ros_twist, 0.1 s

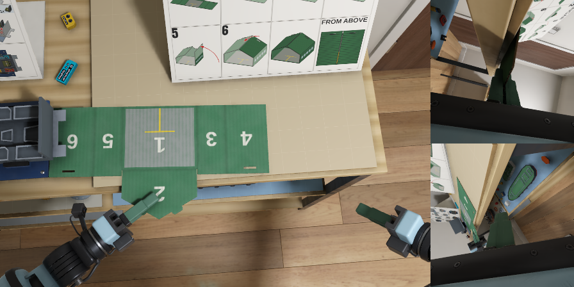R 398 -496 32, 61 51 -60, -43 -42 -80, 0. L 524 -84 15, 42 -91 -4, 7 -2 100, 2. Base. Camera 380 -163 991, 23 -8 -97, -24 -97 2

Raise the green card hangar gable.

right_twist: {linear: {x: 0.000, y: 0.000, z: 0.000}, angular: {x: 0.00, y: 0.00, z: 0.00}}
right_gripper: {position: 0.000}
left_twist: {linear: {x: -0.036, y: -0.080, z: 0.050}, angular: {x: 0.17, y: 0.68, z: -0.06}}
left_gripper: {position: 0.000}
cmd_vel: {linear: {x: 0.000, y: 0.000}, angular: {z: 0.00}}
